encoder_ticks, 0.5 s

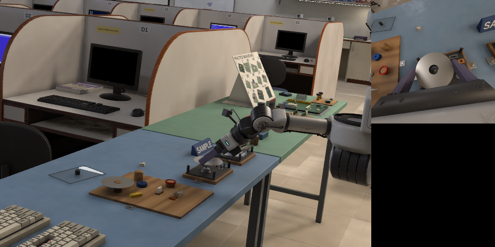R joints 105 89 -87 127 -114 54 36, 684 -276 68, 71 -8 -70, -12 -99 0, 91. Torso joints 550. Camera 241 1366 578, 30 -93 -23, -94 -33 8
3246,3059,1058,3491,752,2661,2460,91,550

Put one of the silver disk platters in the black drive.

3241,3050,1042,3484,743,2655,2452,86,550
